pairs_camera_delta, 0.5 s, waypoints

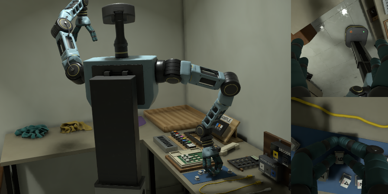R 355 384 1846, 23 97 -11, -87 15 -46, 0, tips 19 -8 129, 19 5 128, -19 13 130, -19 -13 130. L -362 -340 2132, 6 97 22, 97 -1 -22, 112, tips 19 66 131, 19 -66 131, -19 -66 131, -19 66 131. Base. Camera 836, -6 -97 -22

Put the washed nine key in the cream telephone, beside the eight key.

R: position x=-18 y=-50 z=+2 rotation rx=+0.4 ry=+21.3 rz=+2.9 thumb thumb_x=+0 thumb_y=+2 thumb_z=-1 index index_x=+0 index_y=-3 index_z=-2 middle middle_x=+0 middle_y=-11 middle_z=-5 ring ring_x=+0 ring_y=+11 ring_z=-5 | L: position x=+0 y=+0 z=+0 rotation rx=+0.1 ry=+0.0 rz=+0.0 | base forward=+0 left=+0 turn_left=+0.0
